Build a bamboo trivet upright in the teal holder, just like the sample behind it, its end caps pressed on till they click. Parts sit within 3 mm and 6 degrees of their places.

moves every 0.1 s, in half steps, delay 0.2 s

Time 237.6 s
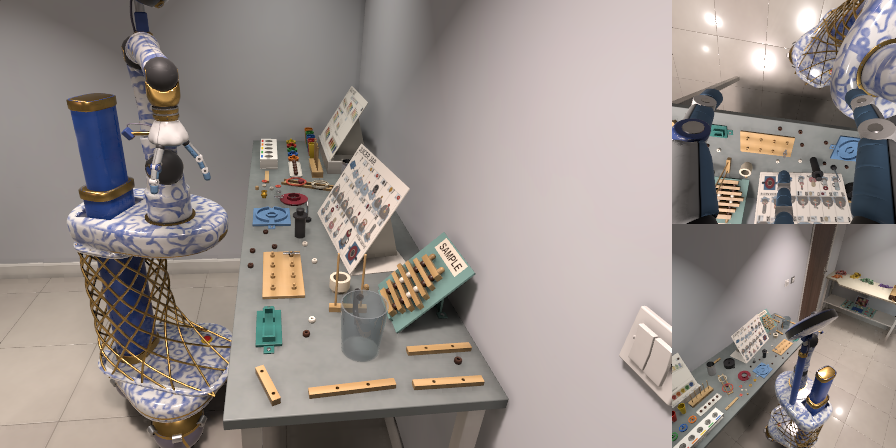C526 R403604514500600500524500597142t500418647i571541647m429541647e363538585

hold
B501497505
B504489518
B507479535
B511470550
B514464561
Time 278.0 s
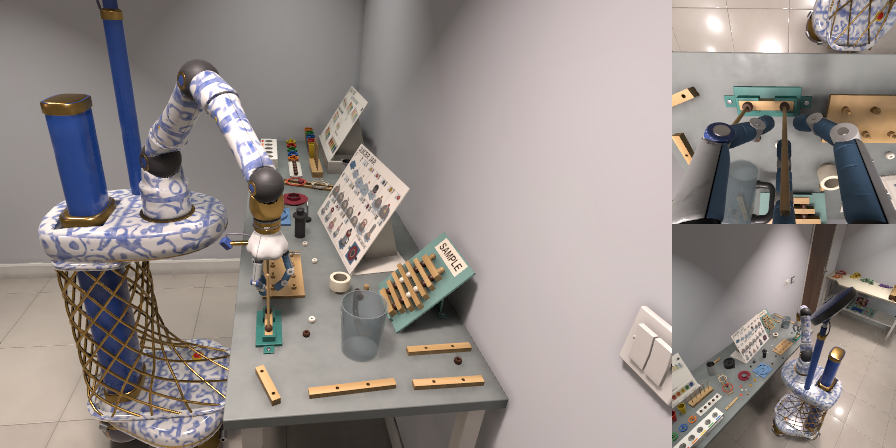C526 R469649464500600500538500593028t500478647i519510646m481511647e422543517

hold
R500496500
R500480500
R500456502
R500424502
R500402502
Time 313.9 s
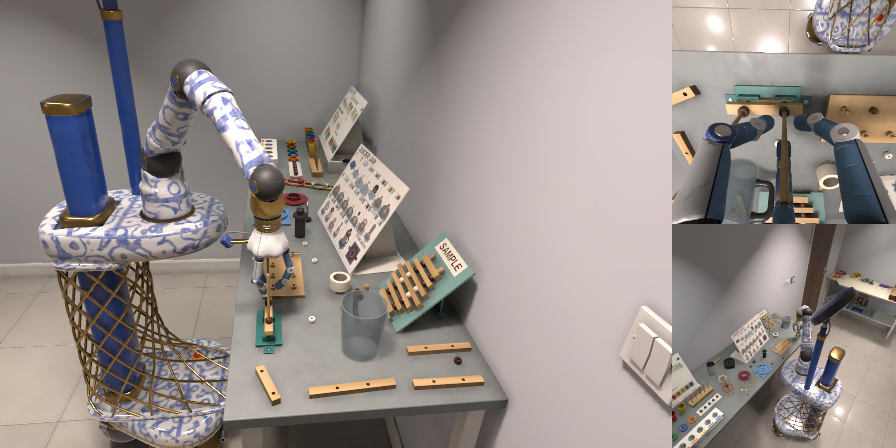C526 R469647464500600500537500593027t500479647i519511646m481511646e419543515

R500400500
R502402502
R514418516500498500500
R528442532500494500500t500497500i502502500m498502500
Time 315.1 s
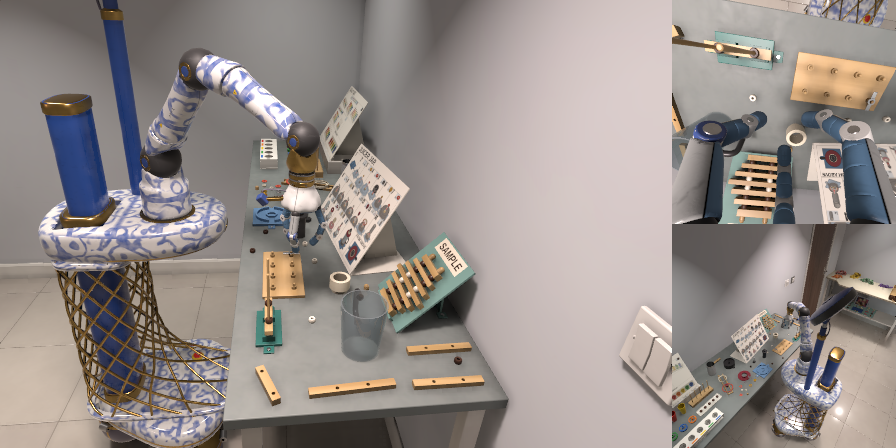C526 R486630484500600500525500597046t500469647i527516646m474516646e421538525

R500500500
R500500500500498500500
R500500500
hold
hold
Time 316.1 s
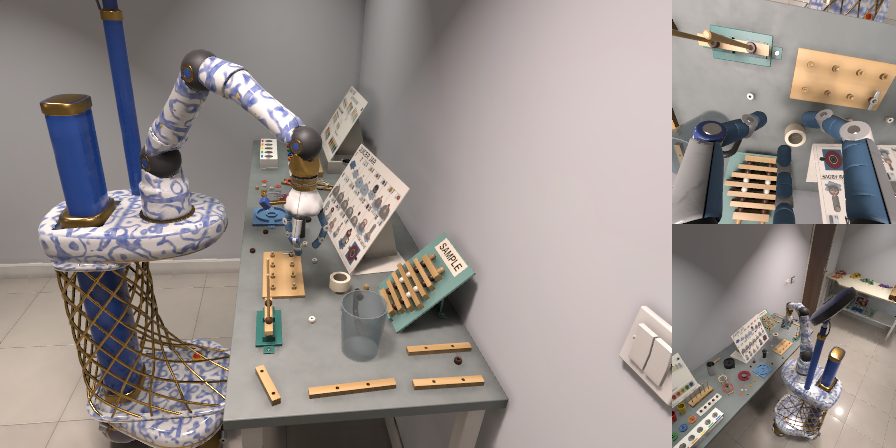C526 R488632483500600500525500597046t500469647i527516646m473516646e423539522

B505463501
R500500498 B505457500
B505452500
B506448501
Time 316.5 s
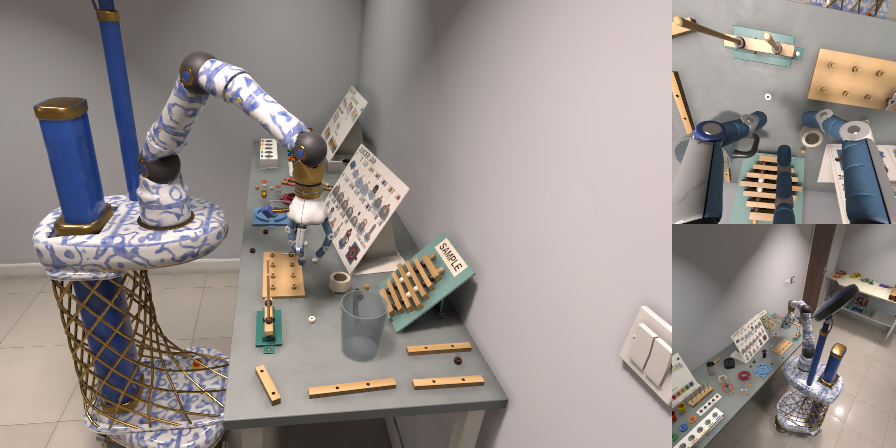C526 R491632472500600500524500597046t500469647i527516646m473516646e426539512

B507444501
B507442501
B507440501
B507439501
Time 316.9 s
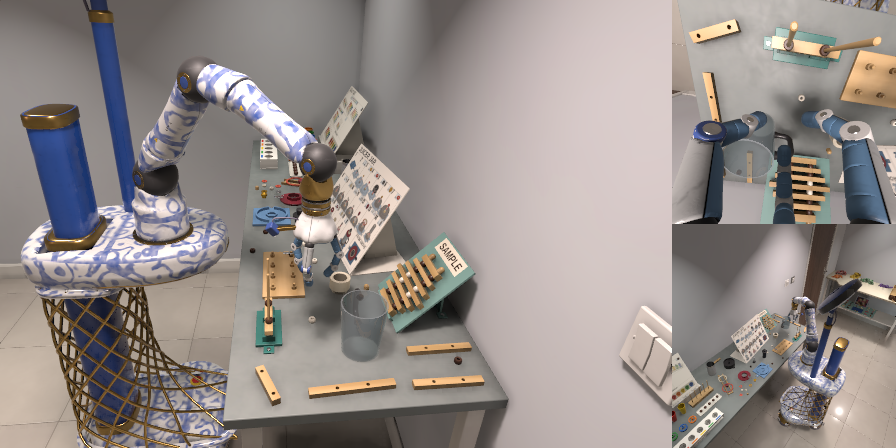C526 R496632451500600500524500597046t500469647i527516646m473516646e431539491

B507439501
B507441501
B507443501
B507445501
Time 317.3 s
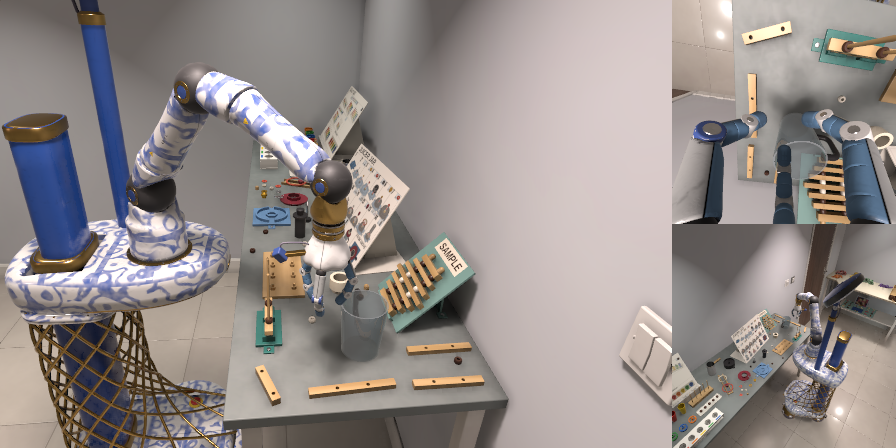C526 R502632426500600500524500597046t500469647i527516646m473516646e437539466

B506448501
B505453501
B505458500
B504464500
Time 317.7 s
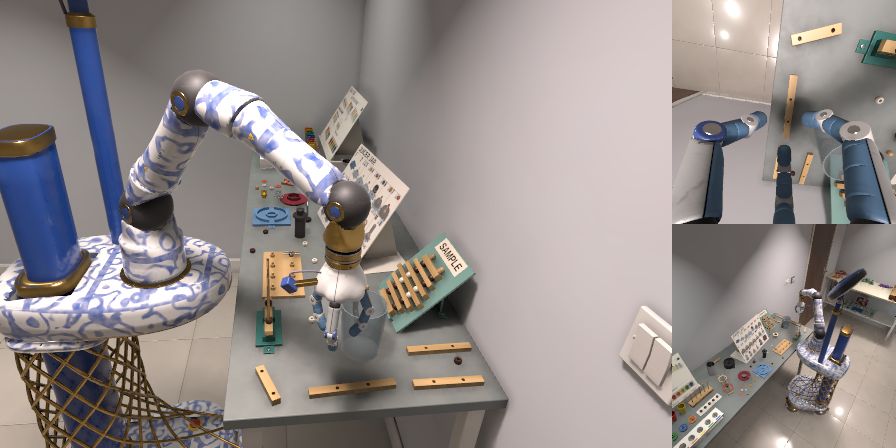C526 R508632403500600500524500597046t500469647i527516646m473516646e443539443

B504470500
B503477501
B502484501
B501492500
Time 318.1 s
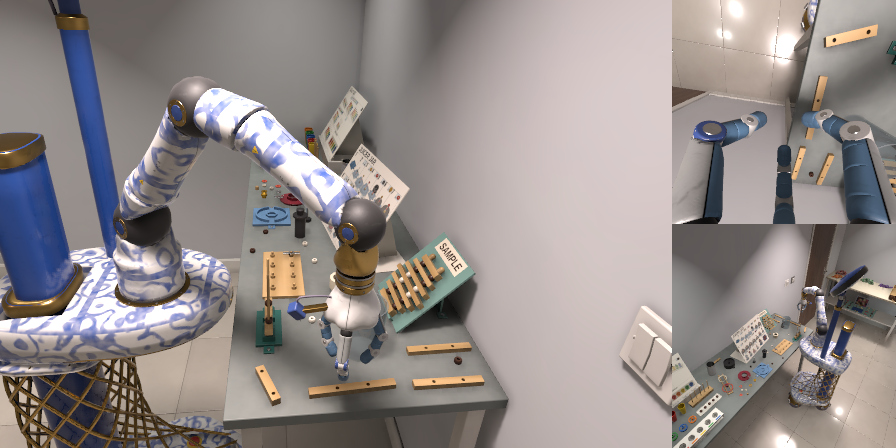C526 R512632388500600500524500597046t500469647i527516646m473516646e446539428

hold
hold
hold
hold
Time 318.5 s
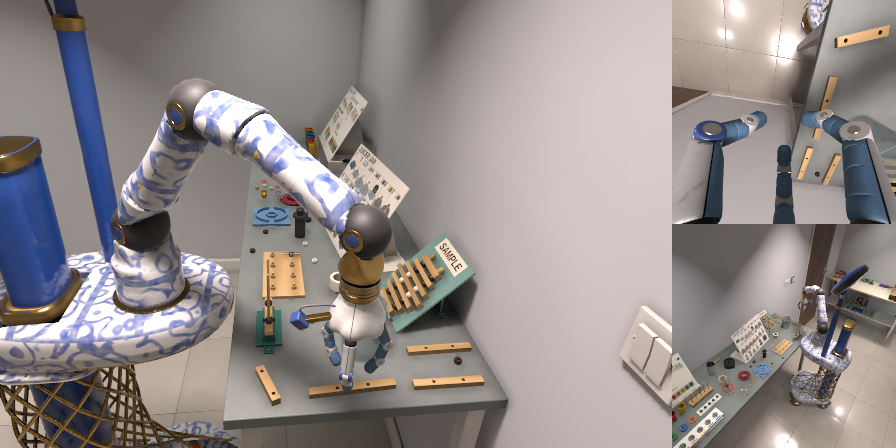C526 R513632384500600500524500597046t500469647i527516646m473516646e448539424

R512504512500498500500
R528508530500496500500
R552516552500492500500
R568522570500488500500
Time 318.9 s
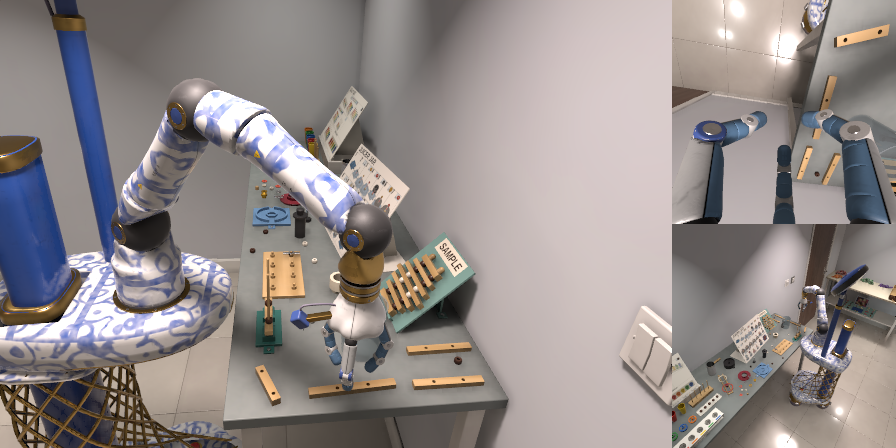C526 R514632385500600500523500597046t500469647i527516646m473516646e448539424

R580526584500484500500
R584528590500482498500
R584530592500482498500
R582530592500482498500
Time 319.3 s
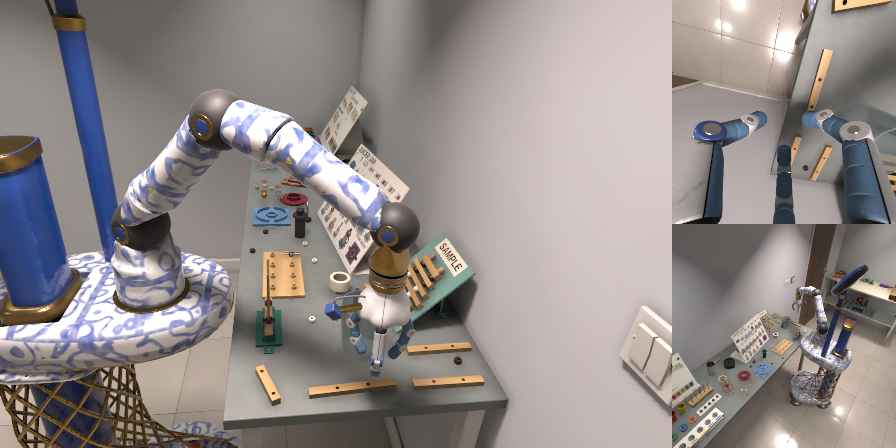C526 R529637401499600500513500599046t500469647i527516646m473516646e459546428

R580532594500482500500
R578534594500482498500
R576538594500484498500
R574542594502486498500
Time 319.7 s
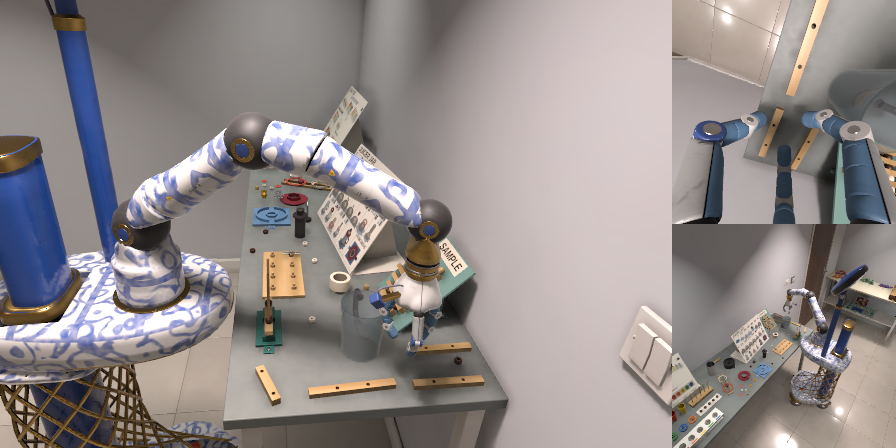C526 R545643418499600500502500600046t500469647i527516646m473516646e469554433

R568550588502486498500
R560552578500488498500
R542544558500492498500
R526534538
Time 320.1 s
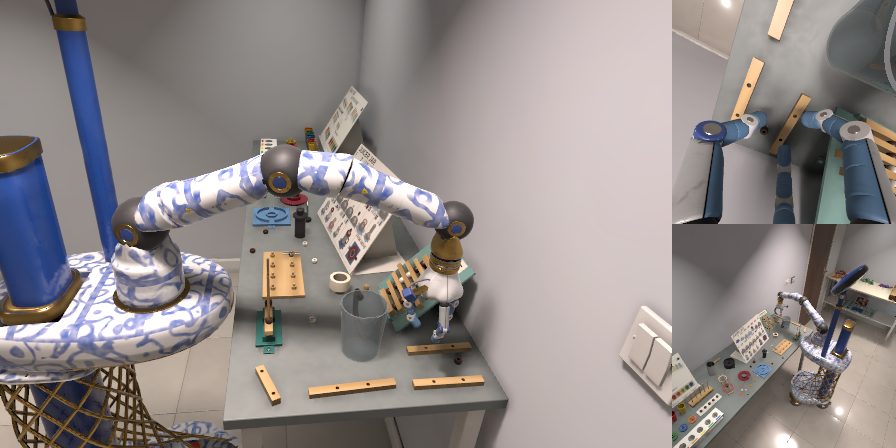C526 R560652437499600500491500600046t500469647i527516646m473516646e481571441

R512518518
hold
hold
hold
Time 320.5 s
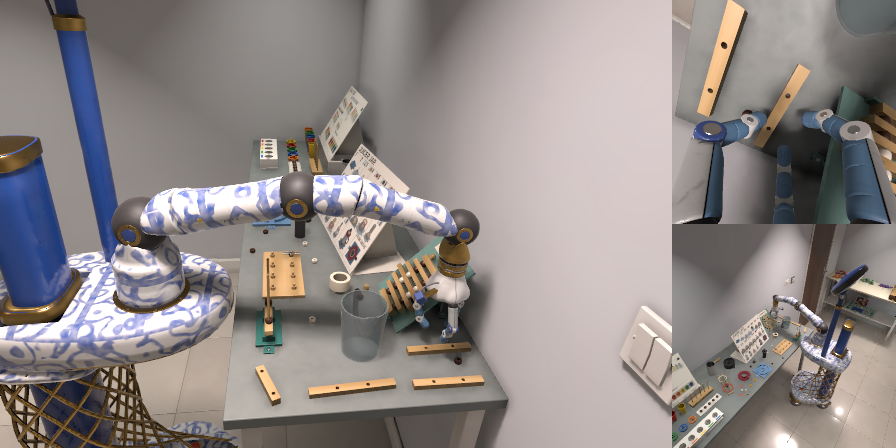C526 R567659446500600500487500599046t500469647i527516646m473516646e486583447

hold
hold
R496518496500498500500t500501500m500499500
R492536494500496500500t500505499i495497499m505497499
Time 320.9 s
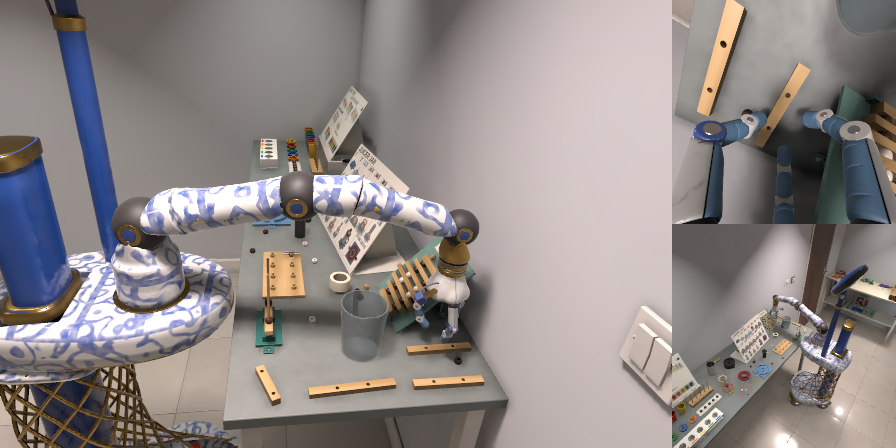C526 R567659446500600500487500599046t500469647i527516646m473516646e486583447

R490546494t500503500i499499500m502499500
R492546496500498500500i498499500m502499500
R496538496t500505498i494497498m506497498
R500528498t500499500i499500500m500500501
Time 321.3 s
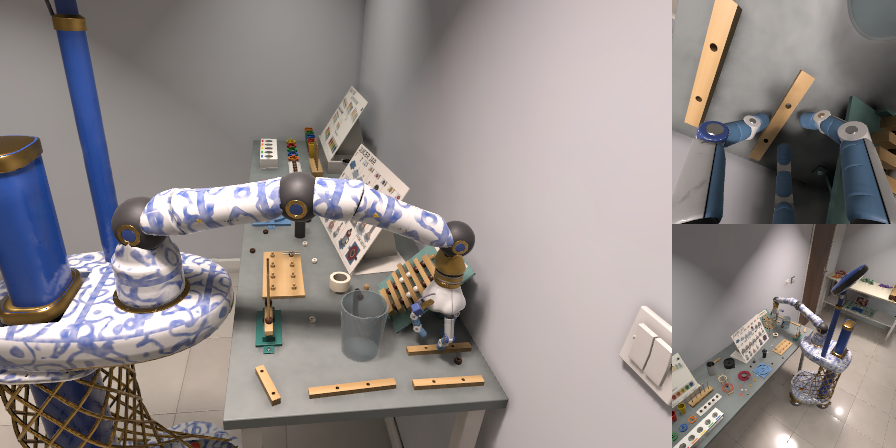C526 R565667445500600500485500599040t500472646i525514646m476514646e486583446

R500516500i500500501m499500501
Rt500497501
hold
Rt500502501i499499501m501500501
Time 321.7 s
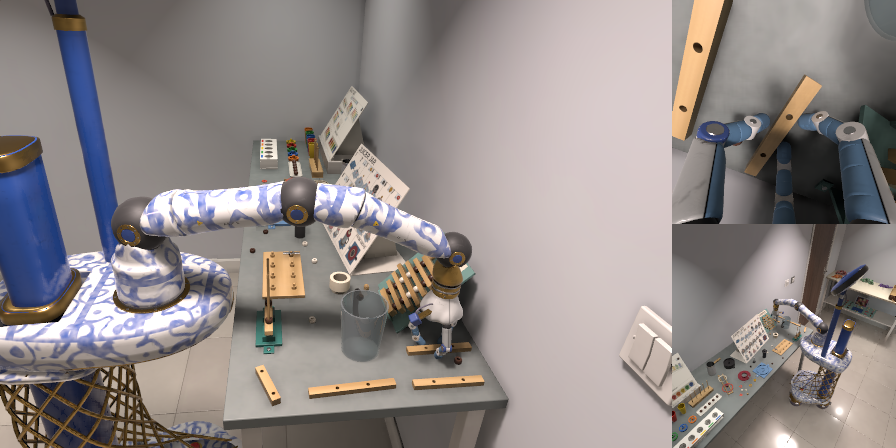C526 R565672445500600500485500599037t500473646i523513646m478513646e486585445

Rt500504500i497498500m503498500
Rt500505500m504498500
Rt500506500i496497500m504498500
Rt500505500i496498500m504498500
Rt500505500m504498500
Rt500501500i496498500m504497500
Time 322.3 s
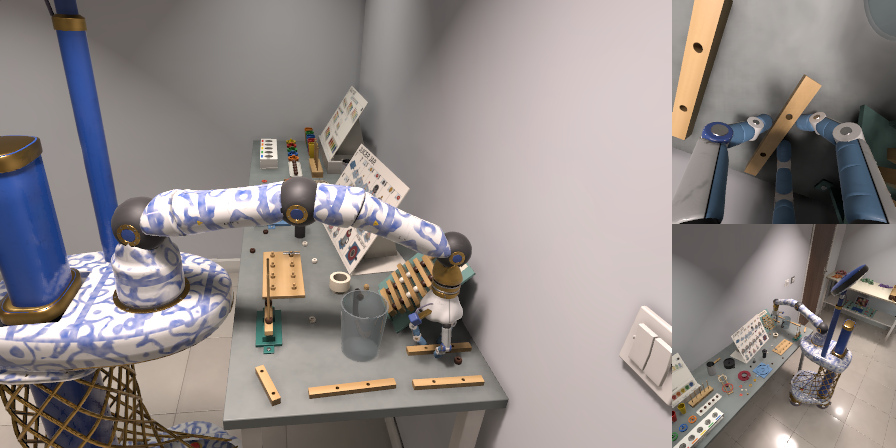C526 R565672445500600500485500599029t500478647i520511646m481511646e486585445

Ri496497500m499500500
Ri496497500m499500500
Ri496497500
Ri496497500
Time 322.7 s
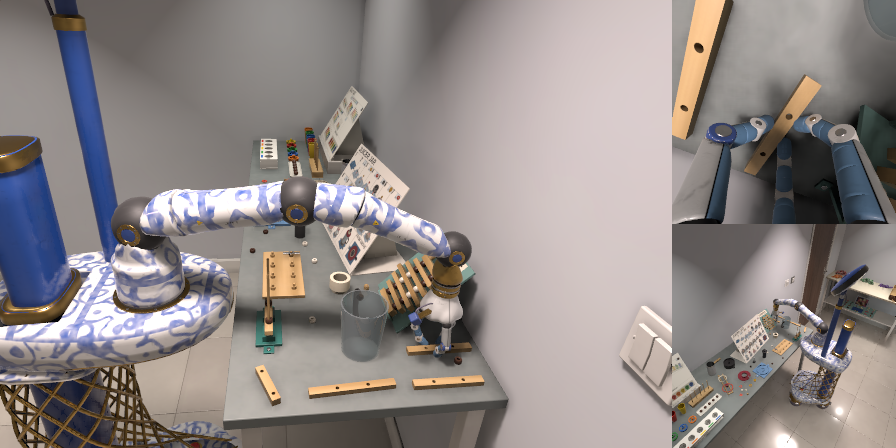C526 R565671445500600500485500599024t500478647i516510647m483510647e486585445

Rt500502499i499499499m501499499
Rt500506498i495497498m506496498
Rt500509496i492494495m509494495
Rt500510496i490493495m510493495
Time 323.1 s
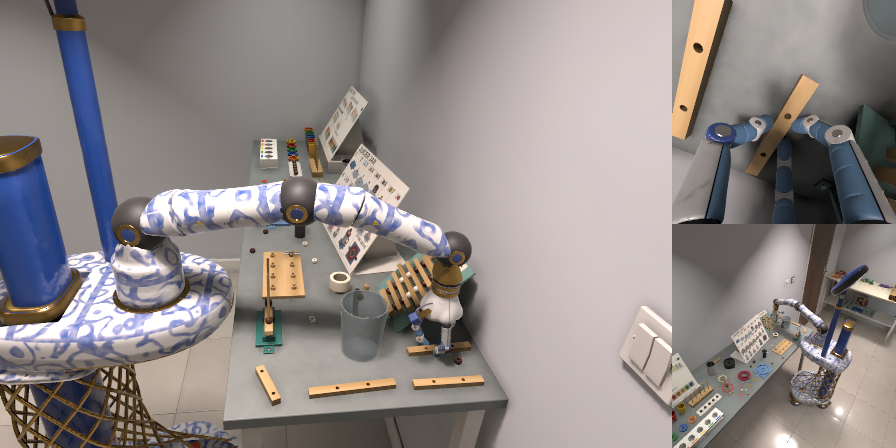C526 R565671445500600500485500599023t500478647i514509647m483510646e486585445

hold
Rm506495497
Ri497494497m503495498
hold
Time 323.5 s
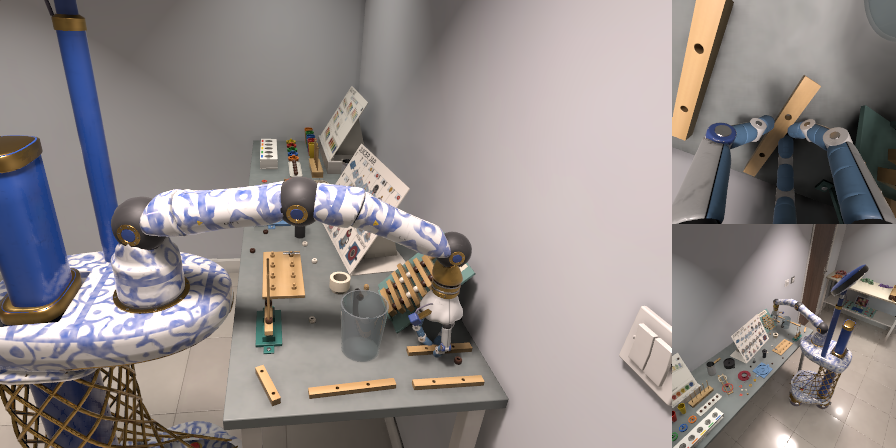C526 R565672445500600500485500599014t500479646i508509644m490508644e486585445

R500498500
R500482500
R498460498
R486434484
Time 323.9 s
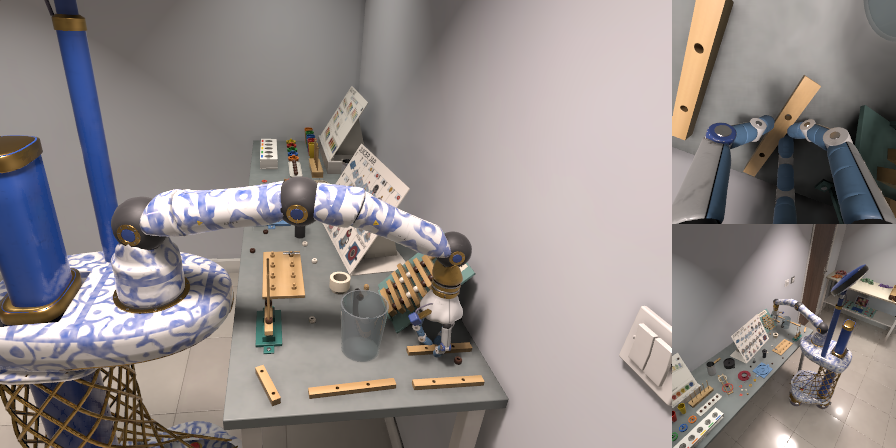C526 R565671445500600500485500599014t500479646i508508644m490508643e486585445

R472418464500502500500t500510496i498493498
R456418438500512500500
R440428420500526500500m502494498
R430436410500540502500
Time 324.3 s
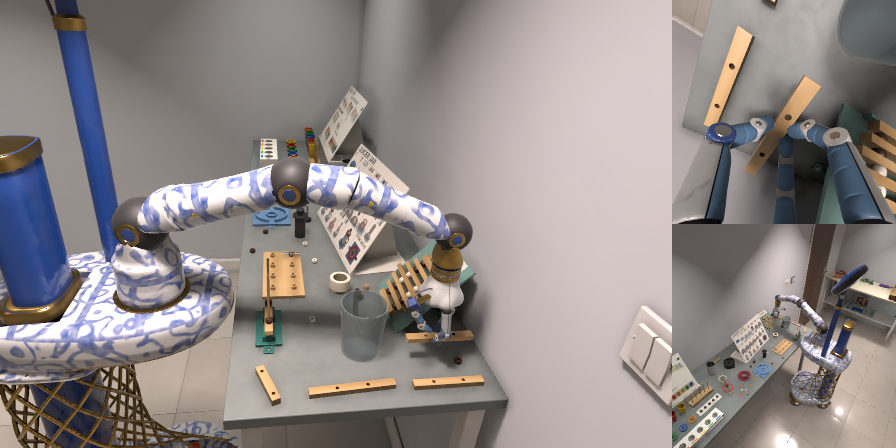C526 R561657440501600500486500599014t500479646i508508644m490508643e483575443

R422440406500550502500i496494497m503495498
R416446408500562502500
R410452414500572502500
R410460424500576502500
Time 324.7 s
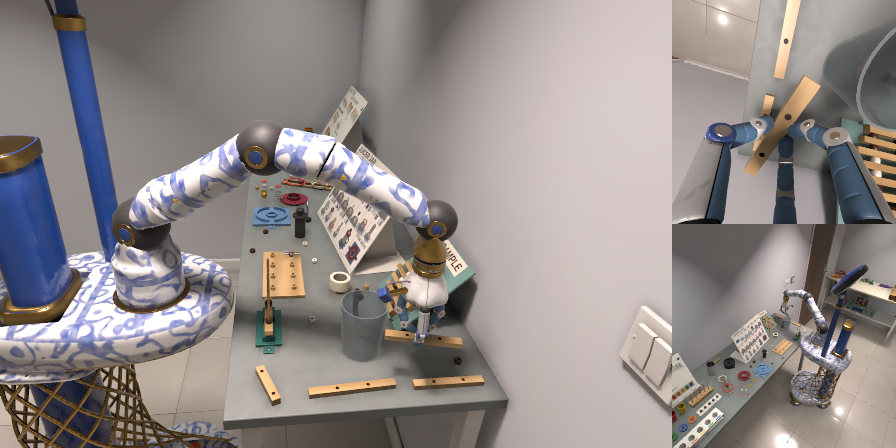C526 R546644421501600500517500599014t500479647i508508644m490508643e471556436

R410466432500578502500
R414472436502576502500
R420474440500570502500
R436478450500550502500
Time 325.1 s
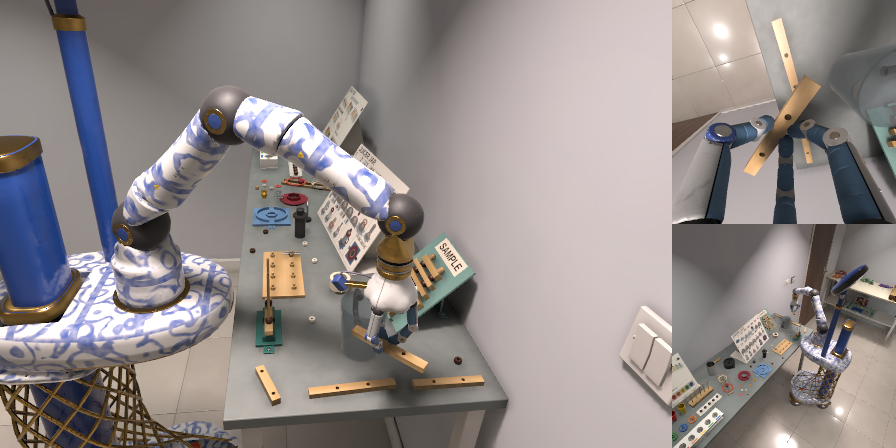C526 R527636406501600500566500575014t500479647i508508644m491508644e457543433

R454484464500528500500
R476492480
R492498494500502502500
hold
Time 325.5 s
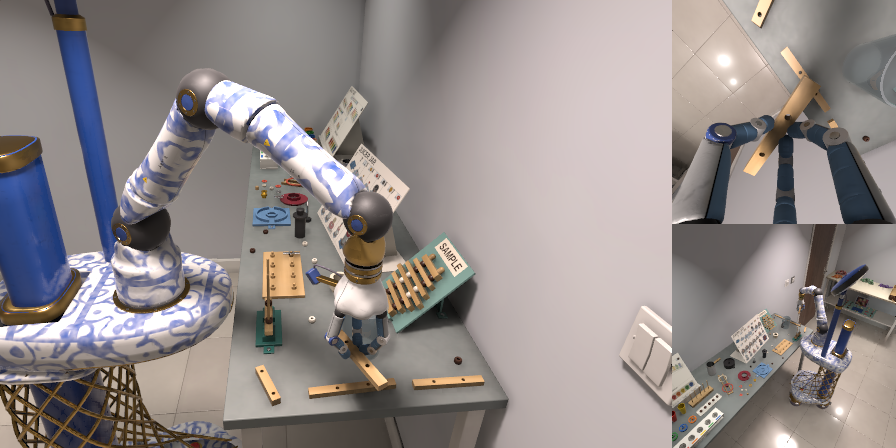C526 R514632397501600500586499551014t500479647i508508644m491508644e448536433

R502500500
hold
B499504500
B499510500
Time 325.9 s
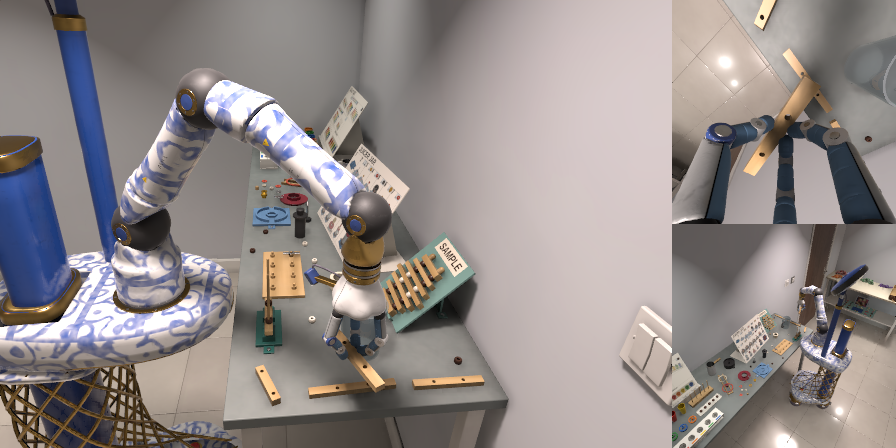C526 R514632396500600500586500551014t500479647i508508644m491508644e449536433

B498517500
B496524500
B495530500
B494536500
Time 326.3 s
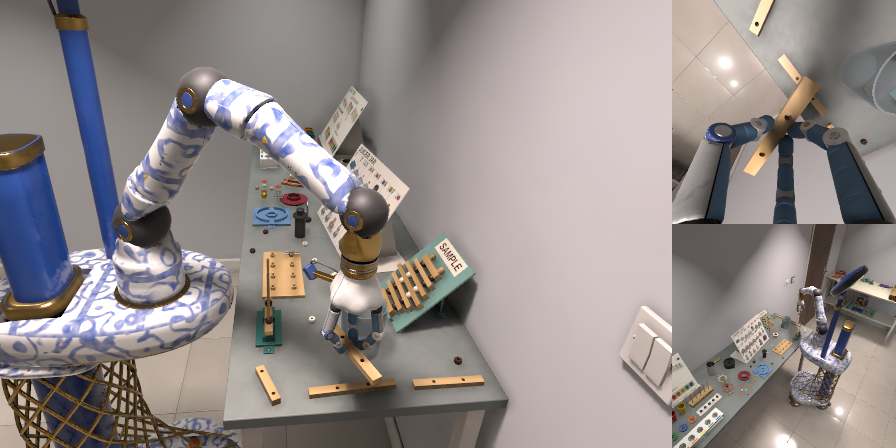C526 R513632403500600500586500551014t500479647i508508644m491508644e447536439

B494541501
B493546501
B492549500
B491552500
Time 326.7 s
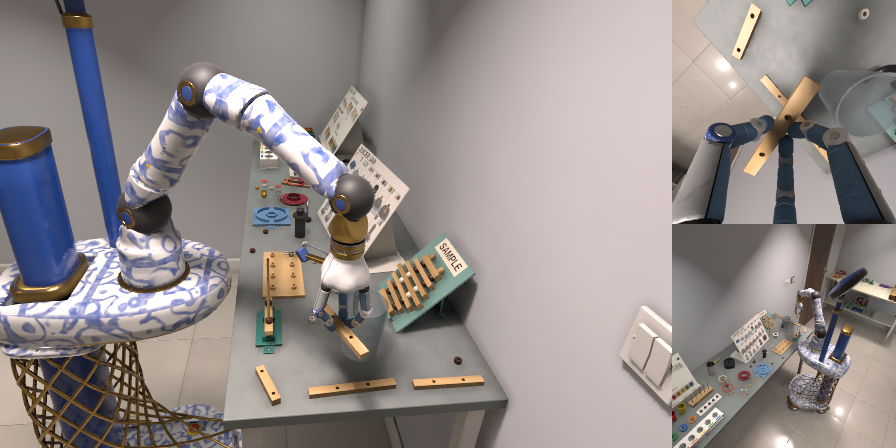C526 R509632417500600500586500551014t500479647i508508644m491508644e443536451

B492552500
B492553500
B492553500
B492552501
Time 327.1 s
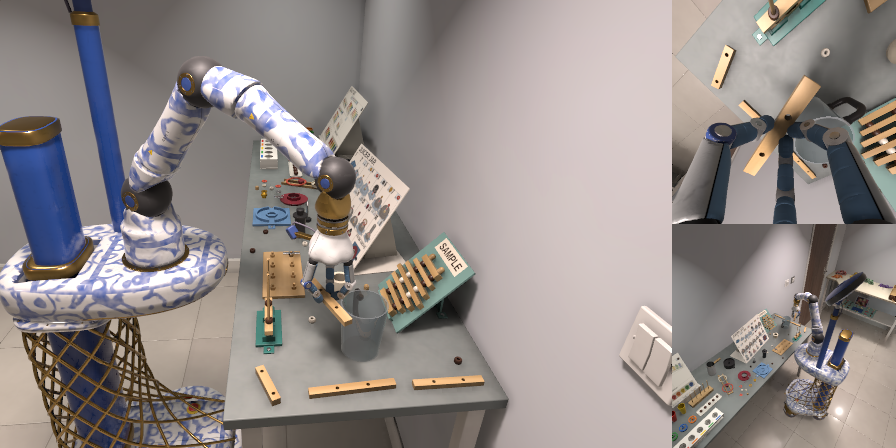C526 R502632438500600500586500551014t500479647i508508644m491508644e437536471

B492550501
B492546500
B493541500
Ri497493497 B494536500
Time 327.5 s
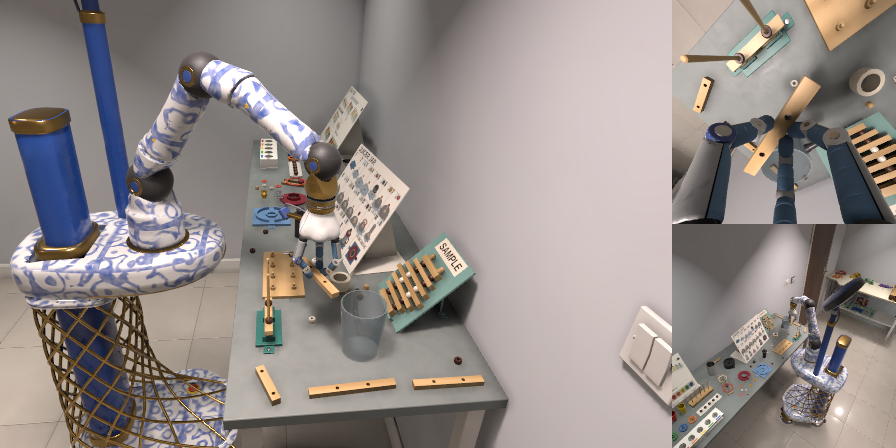C526 R496632459500600500586500551014t500479647i508508644m491508644e431536493

B496530500
B497524500
B497517500
B498511500
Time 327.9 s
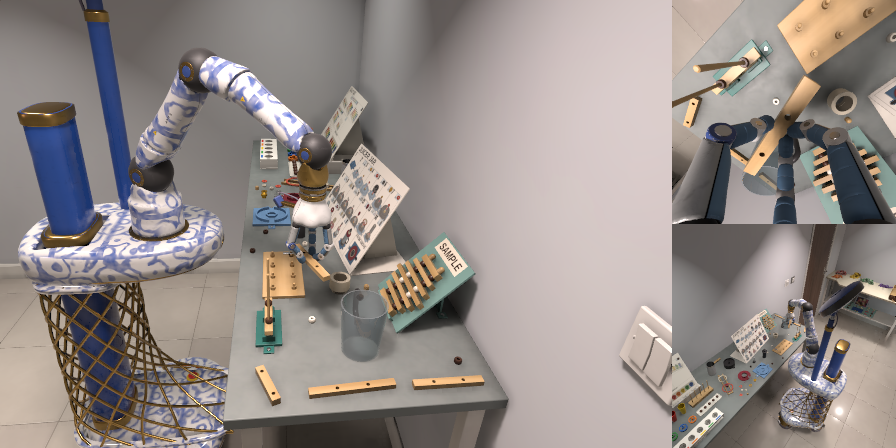C526 R492632473500600500586500551014t500479647i508508644m491508644e427536508

hold
hold
hold
hold
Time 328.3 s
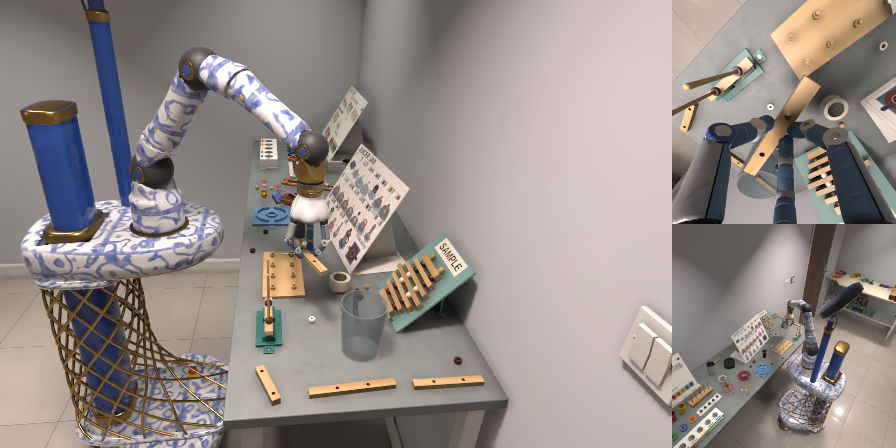C526 R491632477500600500586500551014t500479647i508508644m491508644e425536513

hold
hold
R490494490500506500500
R478486480500512500500
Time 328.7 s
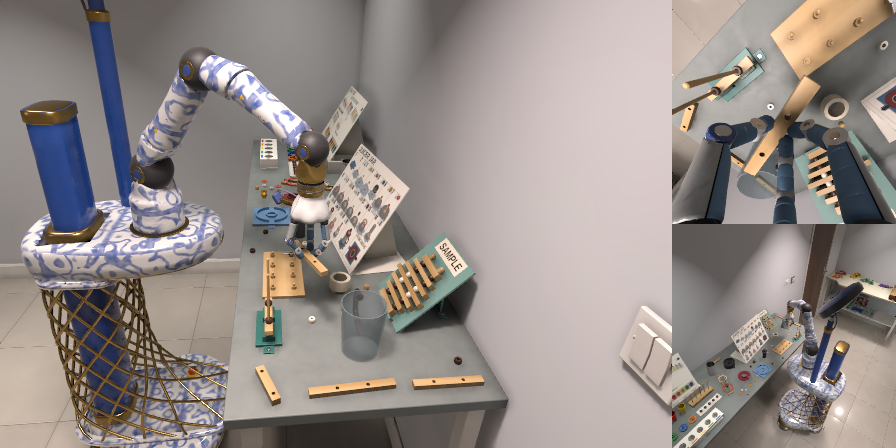C526 R491632477500600500586500551014t500479647i508508644m491508644e425536513

R462476464500528500500
R452468450500542500500
R446464444500544500500
R444464444500540500500
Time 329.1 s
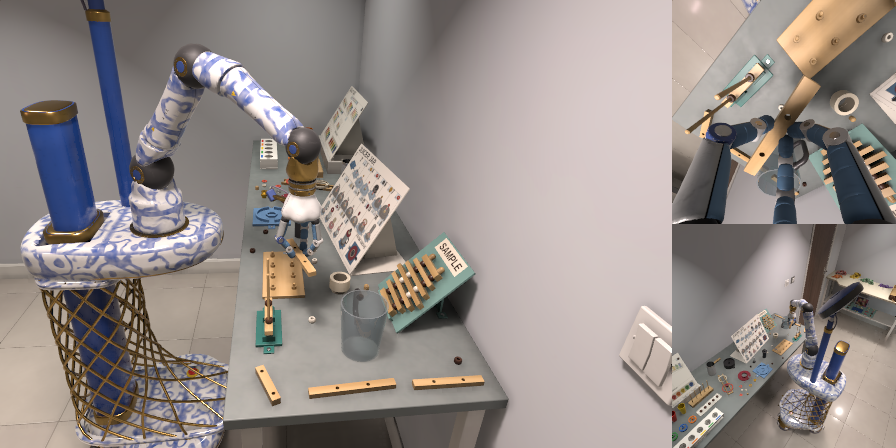C526 R484627470500600500594500534014t500479647i508508644m491508644e421534512

R456472456500526500500
R472482472500514502500
R488490486
R496496496
